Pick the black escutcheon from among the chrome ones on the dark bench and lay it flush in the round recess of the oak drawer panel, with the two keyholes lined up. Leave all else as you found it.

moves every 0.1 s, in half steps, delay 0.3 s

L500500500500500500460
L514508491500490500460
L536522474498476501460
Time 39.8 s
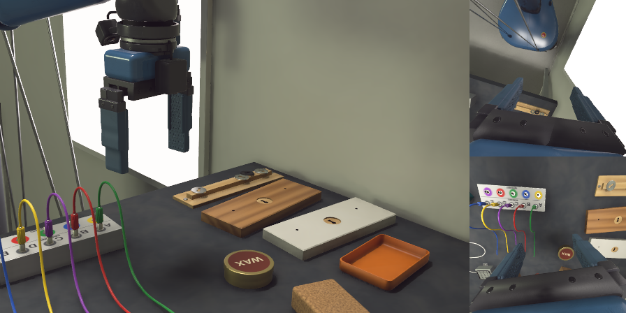C519 R477560418500600500559500581094e405513449 L463549528500600500559500581094e402514574

L561530457499462503500
L581532443497448504462
L593530435497440504500
L595526434497438504500
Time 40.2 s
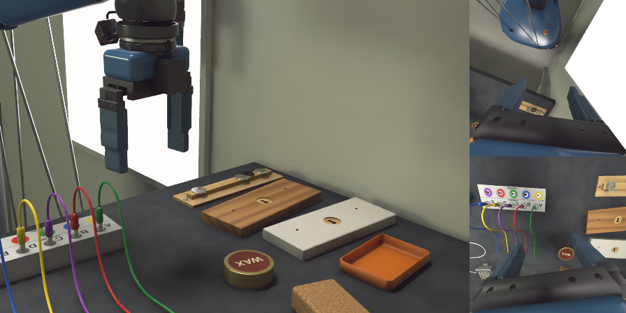C519 R477560418500600500559500581094e405513449 L468553524499600500548501588074e405516571

L591522436497438504500
L586524438499438503500
L580532441500438504500
L577540444498438505500
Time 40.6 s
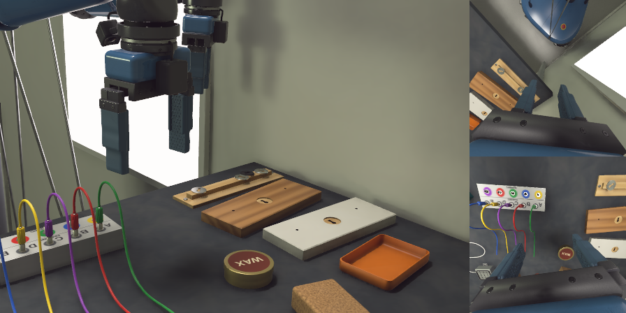C519 R478560418500600500559500581094e405513449 L488559509496600497504503600044e424521557

L567548454498440505500
L550556465500446504500
L531554476499456503500
L516546488498468501500
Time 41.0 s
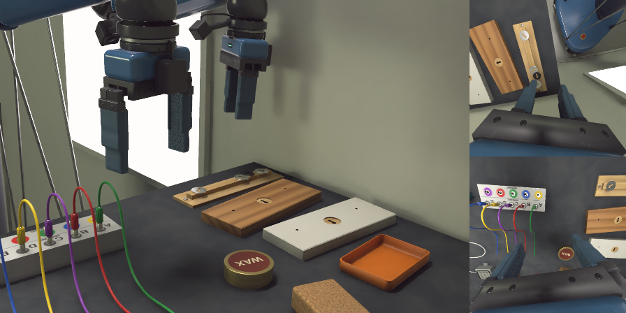C519 R477560418500600500559500581094e405513449 L505567496494600495458502591044e442521544

L506532495500482500500
R498498501 L501514497500492500500
hold
hold
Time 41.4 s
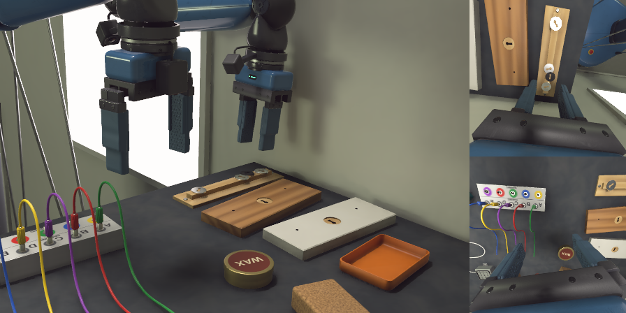C519 R478560418500600500559500581094e405513449 L512578492492599493433500574044e449519540

L496516500
L492534497
L492540497
L495538498
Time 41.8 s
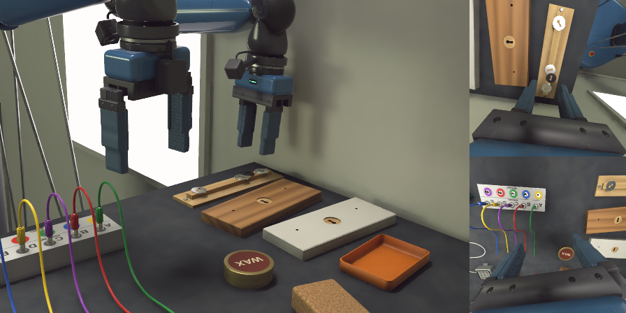C519 R477560418500600500559500581094e405513449 L512580491493600493431500572044e450519539

L496530497
L497520499
L500510500
hold
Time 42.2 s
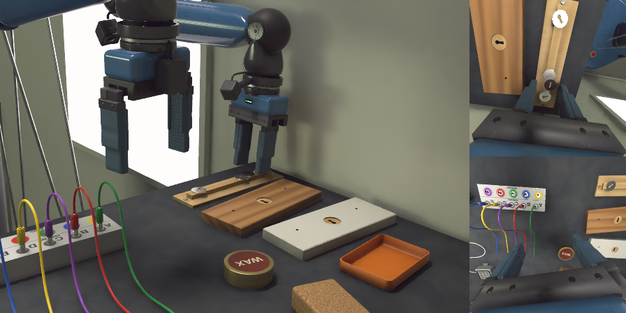C519 R477560418500600500559500581094e405513449 L511588491493599493431500572044e449519539

hold
hold
L498500501500500500489
hold
L500498500
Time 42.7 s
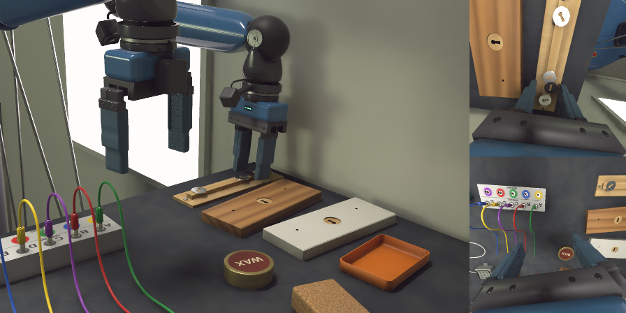C519 R477560418500600500559500581094e405513449 L510590491493599493431500573044e450519539

hold
hold
hold
L500500500500500500488
hold
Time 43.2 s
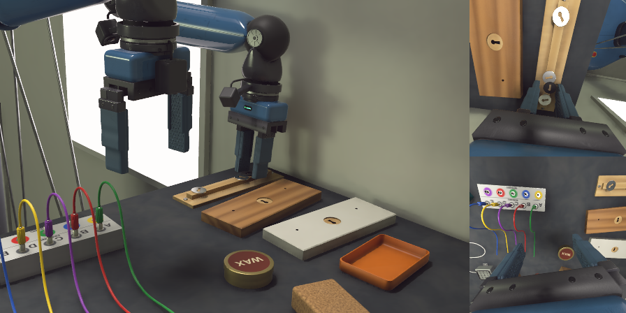C519 R477560418500600500559500581094e405513449 L510590491493599493431500573033e449519539

hold
hold
L500498500500500500494
hold
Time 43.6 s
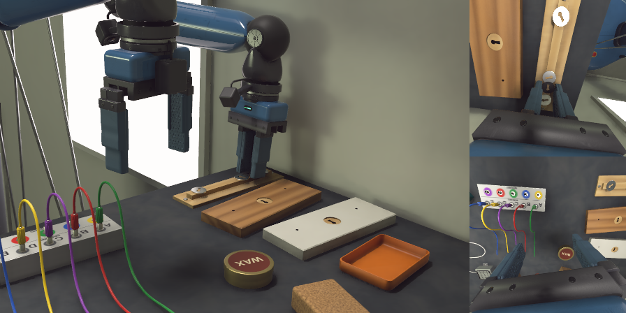C519 R477560418500600500559500581094e405513449 L510590491493599493431500573024e449519539

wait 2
L500488500
L500476500500504500500
L503468492499520498500
L506464479500538496500
L508468463499560494500
L511474450498578492500
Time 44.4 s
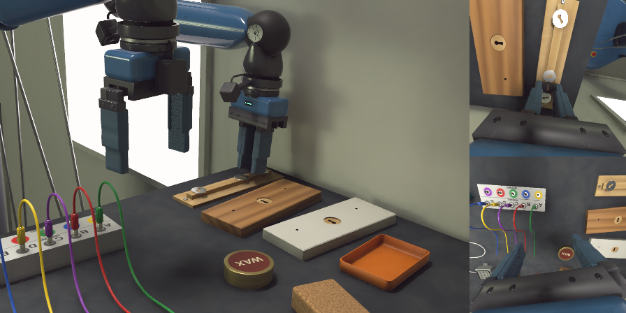C519 R478560418500600500559500581094e405513449 L510588490493600493432500573024e449519539

L510484444500586491500
L509490442501586493500
L510494439501586493500
L511498441501584493500
